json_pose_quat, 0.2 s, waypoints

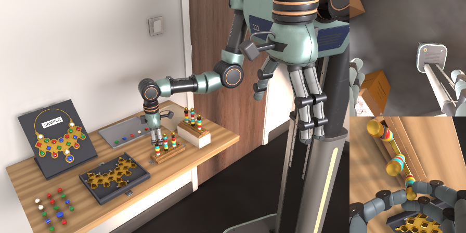R 469 -211 79, 0 0 -100, 4 100 0, 0, tips 0 -9 129, 12 14 131, -12 -2 128. L 349 385 495, 0 0 -100, 0 -100 0, 126, tips 0 75 145, 12 -74 147, -12 -74 147. Base. Camera 630 745 739, -22 -84 -49, -95 29 -8
{"right": {"position": [0.469, -0.211, 0.079], "rotation": [0.001, -0.020, -1.000, 0.002], "gripper": 0.000, "thumb": [0.000, -0.009, 0.129], "index": [0.012, 0.014, 0.131], "middle": [-0.012, -0.002, 0.128]}, "left": {"position": [0.349, 0.385, 0.495], "rotation": [0.001, 1.000, 0.000, -0.001], "gripper": 0.126, "thumb": [0.000, 0.075, 0.145], "index": [0.012, -0.074, 0.147], "middle": [-0.012, -0.074, 0.147]}, "base": [0.000, 0.000, 0.000]}

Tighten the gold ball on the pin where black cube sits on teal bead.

{"right": {"position": [0.469, -0.210, 0.078], "rotation": [0.001, -0.026, -1.000, 0.002], "thumb": [0.000, 0.002, 0.122], "index": [0.012, -0.002, 0.123], "middle": [-0.012, -0.006, 0.125]}, "left": {"rotation": [0.000, 1.000, 0.000, -0.001]}}
